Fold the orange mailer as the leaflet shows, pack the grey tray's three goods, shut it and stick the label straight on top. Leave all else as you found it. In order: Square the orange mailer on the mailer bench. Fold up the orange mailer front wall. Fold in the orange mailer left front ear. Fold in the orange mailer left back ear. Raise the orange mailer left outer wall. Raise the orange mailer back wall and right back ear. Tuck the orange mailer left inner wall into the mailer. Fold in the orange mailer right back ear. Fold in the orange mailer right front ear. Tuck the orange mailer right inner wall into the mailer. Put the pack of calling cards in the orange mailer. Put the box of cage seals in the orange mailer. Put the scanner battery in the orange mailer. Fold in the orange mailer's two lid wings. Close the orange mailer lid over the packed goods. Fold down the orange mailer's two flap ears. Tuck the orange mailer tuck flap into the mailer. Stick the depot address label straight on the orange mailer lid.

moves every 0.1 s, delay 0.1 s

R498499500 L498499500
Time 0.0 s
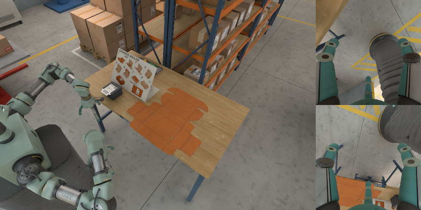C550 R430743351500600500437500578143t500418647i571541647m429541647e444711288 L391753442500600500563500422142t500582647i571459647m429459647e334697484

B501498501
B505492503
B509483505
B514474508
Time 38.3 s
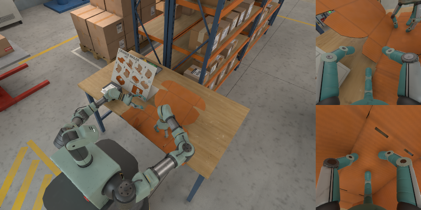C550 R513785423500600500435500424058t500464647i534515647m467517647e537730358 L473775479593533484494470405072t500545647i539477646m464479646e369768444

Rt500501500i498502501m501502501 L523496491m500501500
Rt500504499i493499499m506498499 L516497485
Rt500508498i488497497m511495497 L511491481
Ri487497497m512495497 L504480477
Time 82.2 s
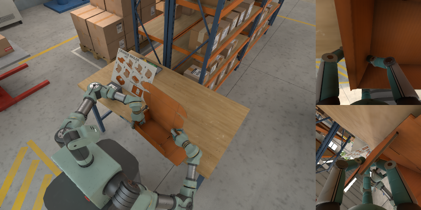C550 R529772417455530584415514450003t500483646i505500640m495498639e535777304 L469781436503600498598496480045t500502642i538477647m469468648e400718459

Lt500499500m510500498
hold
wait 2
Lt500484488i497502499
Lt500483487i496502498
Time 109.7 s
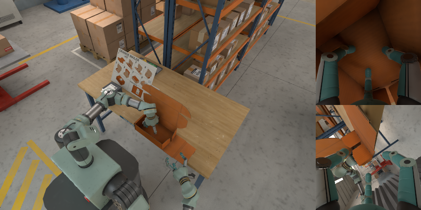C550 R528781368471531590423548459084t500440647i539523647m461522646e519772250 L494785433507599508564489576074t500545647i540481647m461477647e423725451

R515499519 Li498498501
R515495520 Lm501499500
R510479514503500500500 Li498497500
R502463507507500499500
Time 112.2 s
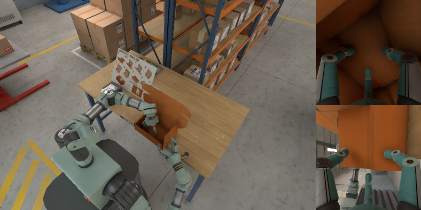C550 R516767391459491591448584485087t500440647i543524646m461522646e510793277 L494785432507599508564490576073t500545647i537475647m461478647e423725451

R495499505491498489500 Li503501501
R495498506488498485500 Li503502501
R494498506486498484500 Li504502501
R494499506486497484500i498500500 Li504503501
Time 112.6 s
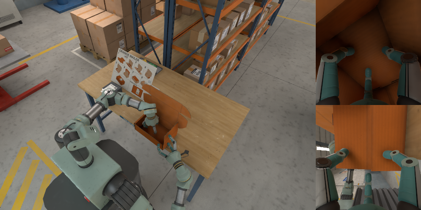C550 R514767392457504590458588476085t500440647i541523645m461522646e518788276 L494785432507599508564490576073t500545647i537475647m462478647e423725451

R495500505486497484500i498499500 Li504503501m501501500
R495500505486497485500 Li505503501
R496500505485497485500t500499500 Li505503501m501500500
R495501506485496485500t500498501 Li505503500
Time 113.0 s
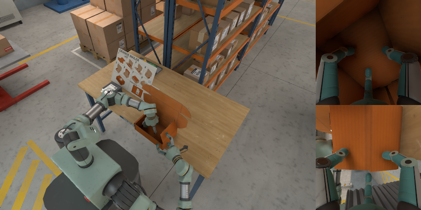C550 R513768394457529586477588459085t500439646i539523646m461522646e531777279 L494785432507599508564490576073t500545647i537476647m462478647e423725451

R496502506484495486500t500498501 Li506503500
R495503506484495486500t500498501 Li505504500m500499500
R496503506484495486500t500500501 Li505504501
R495503506484495486500t500501500
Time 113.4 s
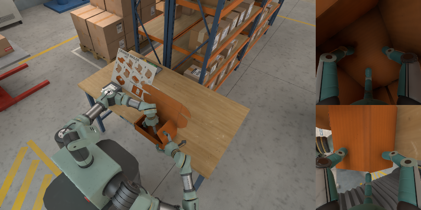C550 R512769395460552576495581442086t500437647i539522646m461522646e542767287 L494785432507599508564490576072t500545647i539477646m463479646e423725451

R496503506484495486500t500503499 Lm498498501
R496505505483496487500t500504498
R496506505483496487500 Lm498498501
R496507505482497487500 Li501500501m498497501
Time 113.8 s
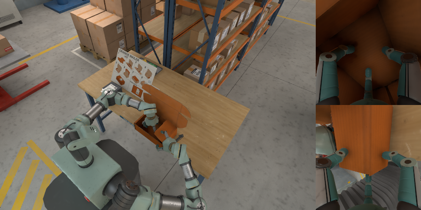C550 R511771396466569563510569429085t500439647i539522646m461522646e548758300 L494785432507599508564489576073t500545647i541479646m462479646e423725451

R496507505482497487500t500499500 Lm498497501
R496508505482497487500t500496502
R496507505484497488500 Li499498502
R497504504489498491500t500498502 Lm497497502
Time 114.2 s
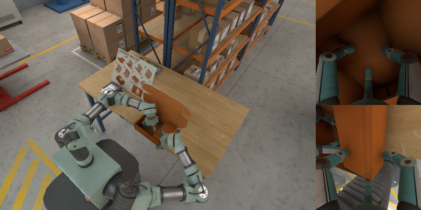C550 R510775398477588542523547415085t500439646i539522646m461522646e551749314 L494785433507599508564489576074t500545647i542480646m462478646e423725451

Rt500500502 Li499498502
R499500500t500502501 Li499498502m498497501
Rt500504500 Li499497501
Rt500505498 Li498497501
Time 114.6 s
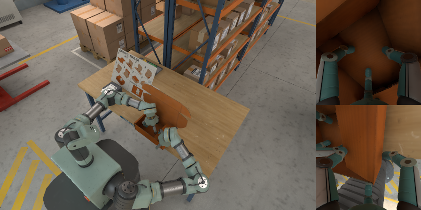C550 R510776398483593533528536411087t500436648i539522646m461522646e552744321 L494785433507599508564489576074t500545647i541479647m461478647e423724451

Rt500506496
Rt500526497 Lm497497500
Rt500521503 Li498497500
Rt500512504 Li498496500
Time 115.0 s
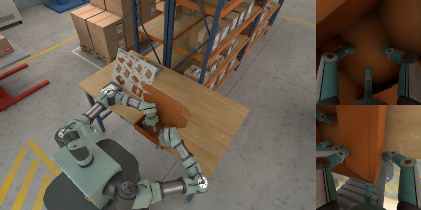C550 R510777398483593533528536411081t500445645i539522646m461522646e552744321 L494785433507599508564489576074t500545647i540479647m461477647e423724451

Rt500503503 Li498496500
Lm498498501
Li497496501
hold
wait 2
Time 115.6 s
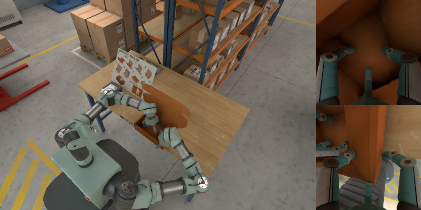C550 R510776398483593533528537411074t500455650i539522646m461522646e552744321 L494785433507599508564489576074t500545647i540478647m461477647e423724451

Li496496501m499498501
hold
Li496495501
Li496495500
hold
R499501500497499499500
R499503501492499497500
R498505503488498494500
R498507504485498493500
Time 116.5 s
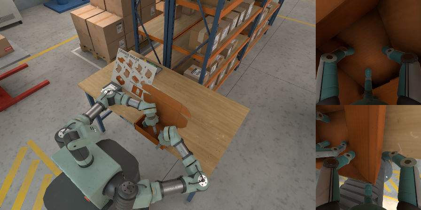C550 R510777398484594530529533410074t500455650i539522646m461522646e552743323 L494785433507599508564489576074t500545647i538476646m461478647e423725451

R498507504484499492500 Lm498498500
R499507503484499492500 Li499499501
R499506502486499493500 Li500500501
hold
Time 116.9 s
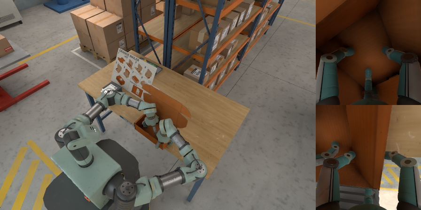C550 R510780399494599509533510406074t500456650i539522646m461522646e550736334 L494785433507599508564489576073t500545647i537475646m461478646e423725451

Li501501501
hold
Li502502502
R499500500 Li502502501m499497501
Rt500525497 Li503503501
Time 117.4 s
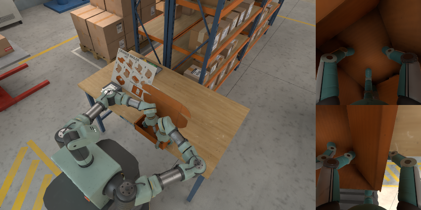C550 R510780399496600504534505406074t500456650i539522646m461522646e549733338 L494785433507599508564489576073t500545647i537475646m461478646e423724451

Rt500521499
hold
Li503503501
Li504504501
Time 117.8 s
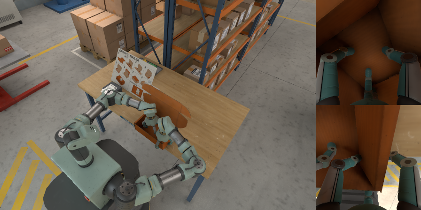C550 R510781400496600504534505406062t500473649i539522646m461522646e548733338 L494785433507599508564489576073t500545647i537476646m461478646e423725451

Lm498496501
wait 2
Li505504501
Li505505501
hold
Lm497495501
hold
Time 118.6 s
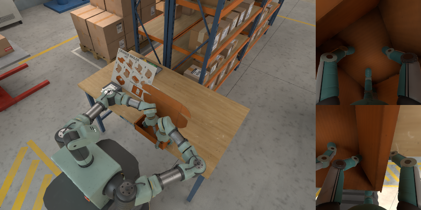C550 R510781400496600504534505406061t500474649i539522646m461522646e548733338 L494785433507599508564489576073t500545647i539478646m462478646e423725451

hold
Rt500520495 Li503502501
Rt500524493 Li502501502m497496501
Li501500502
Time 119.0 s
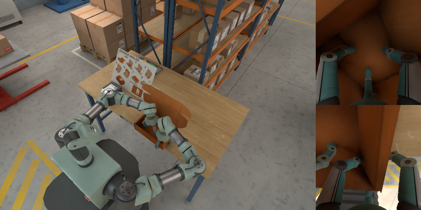C550 R510781400496600504534505406055t500483648i539522646m461522646e548733338 L494785433507599508564489576074t500545647i541480647m461477647e423725451

Lm497496501
Li501499501
Li500498501
Li500497501
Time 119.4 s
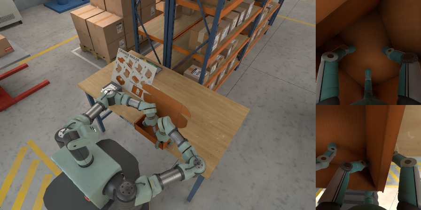C550 R510781400496600504534505406048t500495644i539522646m461522646e548733338 L494785433507599508564489576075t500545647i541481647m460476647e423724451

Li500497500
Li499496500m499499500
hold
Li498495500
Lm500500501
Li498494501m501501501
Rt500506497 Li497494501
Rt500517488 Lm501502501
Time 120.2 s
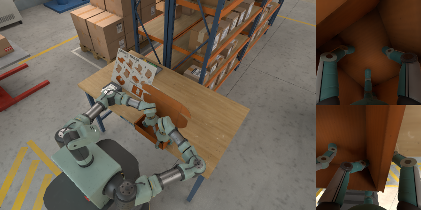C550 R510781400496600504534505406047t500495644i539522646m461522646e548733338 L494785433507599508564489576076t500545647i540479646m459475647e423725451

Lm502502501
Rt500513490i500499500
Rt500508494i497496500 Lm504502500
Rt500506495 Lm505503500
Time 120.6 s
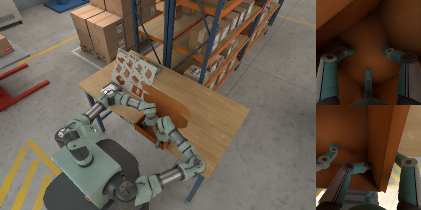C550 R510781400496600504534505406047t500503639i540524646m461522646e548733339 L494785433508599508564489576076t500545647i538476647m458476647e423725451

Ri496495499
Ri496496499 Li500499501m505503500
Li501499501m505502500
hold
Li501500501
hold
Li501500501
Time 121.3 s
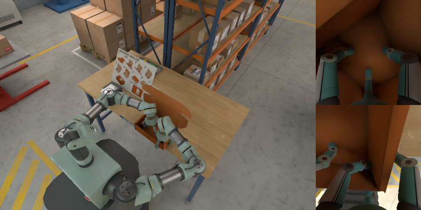C550 R510781400496600504534505406046t500502639i540524646m461522646e548733339 L494785433507599508564489576074t500545647i538476646m461478647e423725451

Li502500501
Rt500508494 Li502501501m504501500
Rt500522475
hold
Rt500520478i495494499 Li503501501m504501500
Rt500511488i493491499 Li505501501
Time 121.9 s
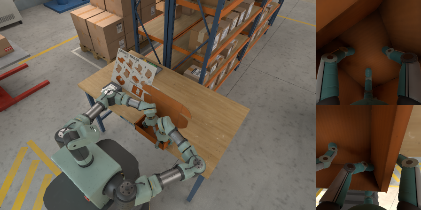C550 R510781400496600504534505406054t500510631i541527645m461522646e548733339 L494785433507599508564490576072t500545647i536476646m462478647e423725451

Rt501507492i491491498 Li505502501m503500500
Rt501506494 Li506502501
Rt501506494i491492498 Lm502500500
Li506502501m502499500
Li507502501m501499500
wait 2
Rt500510489 Li508503502
Rt500513486 Lm500498501
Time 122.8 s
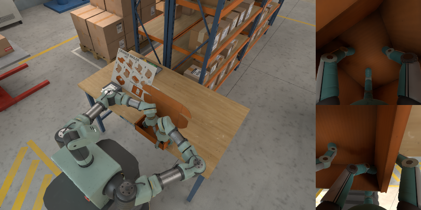C550 R510781400496600504533505406055t500514628i540526645m461522646e548733339 L494785432507599508564490576072t500545647i537477646m462479646e424725451

Rt500515483 Li509503502
Rt500516481
Rt500514482 Lm499498500
Rt500513483 Li508502501
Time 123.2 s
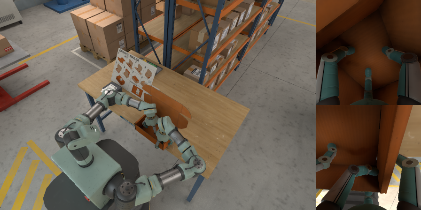C550 R510781400496600504533505406058t500519625i539526645m461522646e548733339 L494785432507599508564490576073t500545647i539478647m462478647e424724451

Li507501501
Li507500501
Li506499501
hold
Li504498502
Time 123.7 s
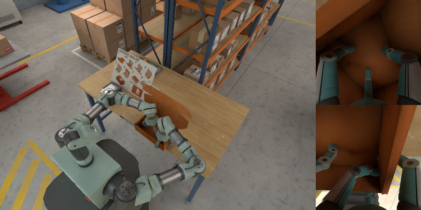C550 R510781400496600504533505406061t500521625i539529644m461522646e548734339 L494785433507599508564489576076t500545647i542480647m460476646e424724451

Lm502500501
Li502497502
Rt500496505i500500501 Li502497501m502501501
Rt500492507i500499500 Li502496501
R500498499500499500500t500489506 Li501496500m503501500
Ri499500499 Li500495500m503502500
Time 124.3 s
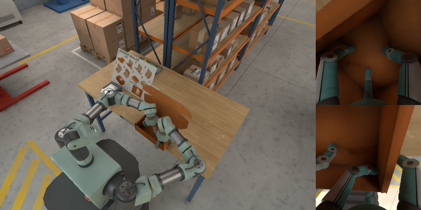C550 R510781399496600504533505406058t500516629i540529645m461522646e548733339 L494785433507599508564489576076t500545647i542480647m460476647e423724451

Rt500501498
Rt500506495 Li499495501
Rt500507495 Li498494501
Ri500499500 Li497494501
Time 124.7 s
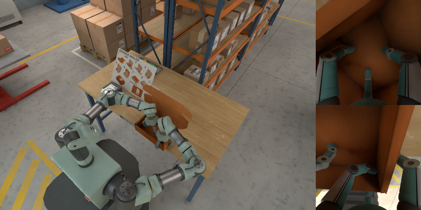C550 R510781400496600504534505406057t500515628i539529644m461522646e548733339 L494785433507599508565489576076t500545647i542479647m460476647e423725451

Lm503503501
Rt500501497 Li496493501m504503501
Rt500500497 Lm504504500
Rt500498498 Li496494501
Rt500498498
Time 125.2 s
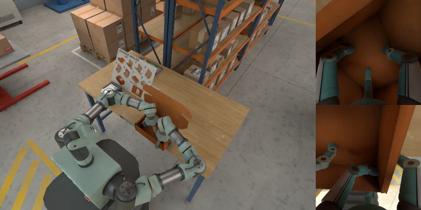C550 R510781400496600504534505406059t500518624i539529644m461522646e548733339 L494785433507599508565489576076t500545647i540477647m460477647e423725451

Rt500500498 Lm503502500
Rt500501501 Li498498501
Rt500481516i484486502m512493500 Li498499501m501500500
Rt500448524i489489503m505497500 Li499500501m501499500
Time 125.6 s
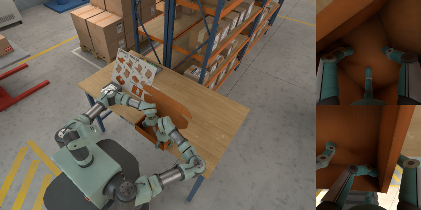C550 R510781400496600504534505406059t500518622i539529644m461522646e548733339 L494785433507599508564489576073t500545647i538474647m463480647e424724451

Rt500446519i495491503m497501500 Li499501501m500499500
Rt500466508i498492501m494504500 Lm500498500
Rt500483501i499491500 Li499502500m499498500
Rt500492499m498501500 Li499503500m499497500
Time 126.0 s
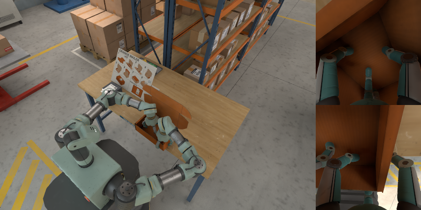C550 R511780399497600504533505406064t500467646i536525648m463521647e549733339 L494785433506599508564489576073t500545647i538474647m463480646e424724451

Rt500494500i499490499 Lm498497500
Rt500497500 Li499504501m498496501
Ri499490499m501500500 Li499505501m497496501
Ri499490499 Lm497496501
Ri500490498 Li499505502m497495501
Li499506501m497495501
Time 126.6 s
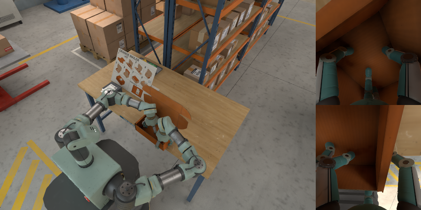C550 R511780399497600503533504406074t500455647i538524648m461522647e549733339 L494785433506599508564489576073t500545647i539475646m463479646e423724451

Li499506501m496495501
Ri498491499 Li499506501
R498497501i498491499 Li499506501
R497489500 Li499507501
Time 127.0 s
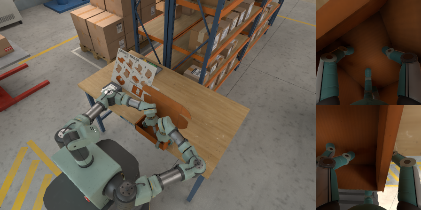C550 R510781399496600503533504406075t500455646i540523646m461523647e549733338 L494785433506599508564490576074t500545647i539476647m462477646e423724451

R497481499
R497475498i496492499e501489502 Lm497497501
R496471497500500500500i495493499
R494462495500501500500 Li499507500
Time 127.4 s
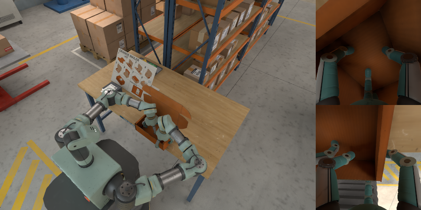C550 R510775398496600504533505406075t500455646i542519647m461523647e549730339 L494785433506599508564490576075t500545647i539476647m461477647e423724451

R493458495500504500500i494495499
R495467497500511500500 Li499506500
R498482501499517500500
R501492503499521500500i500505500 Li499503500m497499500
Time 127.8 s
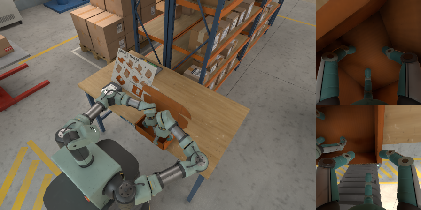C550 R508763397496600504528505404071t500455646i538515646m461523647e549723340 L494785433507599508564490576073t500545647i539480647m461476647e423725451

R502494504499522500500i502507501 Li499501501
R502494503499522499500i503507501 Lm498499501
R502494502499522499500 Li499499501
R502494503499522500500e498495504 Lm499500501
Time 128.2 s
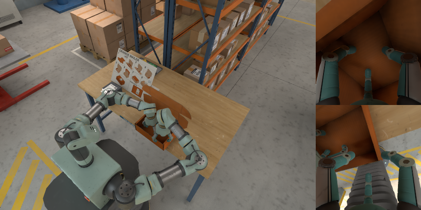C550 R509760398498600503497503400073t500455646i538521647m461523647e549722341 L494785433507599508564489576073t500545647i539482647m460476646e423725451

R502494503499522500500 Li500498501
R501494503499522500500 Li500497501
R501495503499522500500e499492503 Li500496501m499501501
R501495503499521500500e499493503 Li500496500e499507500
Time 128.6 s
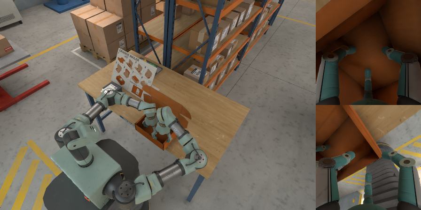C550 R510759399498600503473502404074t500455646i539522647m461523647e548721342 L494785433507599508564489576073t500545647i539481647m460476646e423724451

R502494503499521500500 Li500495500
R502493503500521500500 Lm499502501
R502494503500522499500e499494503 Li500494501
R502495503499522499500e498493504
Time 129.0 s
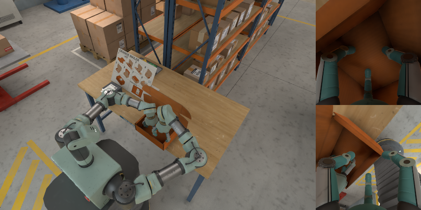C550 R511757401499600502445501417074t500455646i539522647m461523647e548719343 L494785433508599508565489576074t500545647i539479646m460476646e423725451

R502494503499522500500e498494504 Li500495501m499503501
R501495503499522500500e498494503 Li500495501e501504499
R502496504499522500500e499495502
R505499508499522500500 Lm500503501
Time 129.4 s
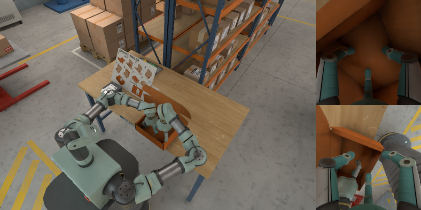C550 R512755402500600501423501436074t500455646i539522647m461523647e547716344 L494785433507599508565489576074t500545647i538477646m460476647e423725451

R509502512500521500500 Lm500503501
R512506515500521500500 Li501497501
R512506515500519500500e496499506 Le501505499
R508504510499513500500 Lm500503501
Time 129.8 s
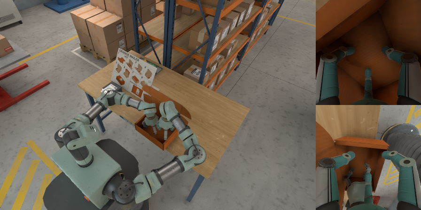C550 R516756406500600500409500459074t500455646i539522647m461523647e547716346 L494785433507599508565490576074t500545647i538476646m461477647e423725451

Lm500503500
Li502499501
hold
Li502500501m500503500
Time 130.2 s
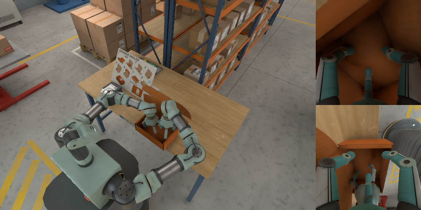C550 R517757408500600500406500467074t500455646i539522647m461523647e546715347 L494785433507599508565490576074t500545647i538476646m461478647e423725451

R500503500
R503513498 Li502500501
R504522497500499500500
R504522497 Li502501501m500501500
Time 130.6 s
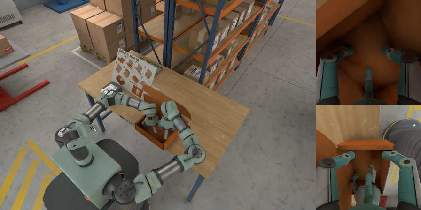C550 R517759408500600500406500466074t500455646i539522647m461523647e546716346 L494785432507599508564490576074t500545647i538476646m461479647e423725451

R501517499 Lm501500500
R500511500
R499509500 Li502501501
R499510500 Li502502501m501499500
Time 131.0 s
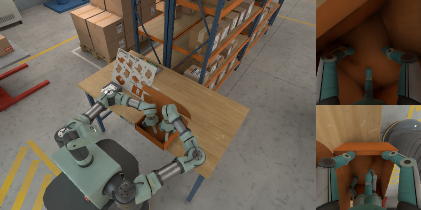C550 R519765407500600500406500466074t500455646i539523646m461523647e547720345 L494785432507599508564490576073t500545647i539476646m461480646e423725451

R500511500
R500511500 Li503502501m501498500
hold
Rt500499501i501499502 Lm501497501
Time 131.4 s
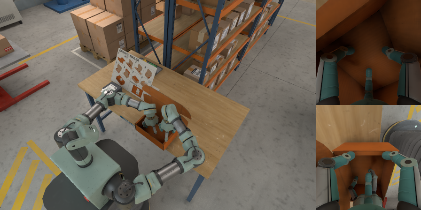C550 R518765407501600499406501466074t500456646i539523645m461523647e546720346 L494785432507599508564489576073t500545647i538477646m461480646e424725451

hold
Lm501496501
Ri501499503
Li504502502
R500509499 L500502500m501496501
R501503499t500498501 L501495496501500499500i504503501m500496500
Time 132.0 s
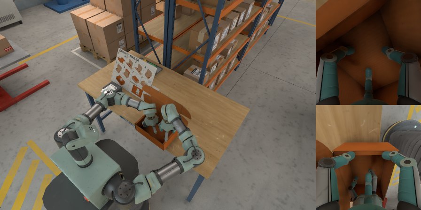C550 R518765408501600499406501466074t500455646i539523646m461523647e546720346 L494785432507599508564489576073t500545647i539477646m461479647e423725451

R501497499 L501483492502500498500
R500491499 L495464485503500497500m499499500
R498484497 L487448481503500497500i498499500m499502500
R495472494t500501500i499499500 L483439482i497498500
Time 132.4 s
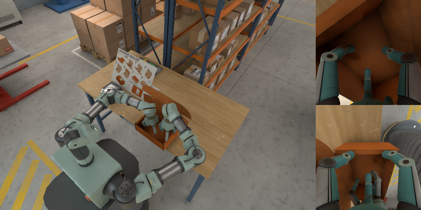C550 R519764408500600499406499466076t500454647i540522648m461523647e546719346 L494777429509599510563486576076t500545647i542480647m461475647e424721451

R494465489i499500499 L480439488501499499500i497498499
R497465482t500501499i499500498 L476447496498494501500
R501469475 L469457503495489503500
R503472471 L463466508493484504500
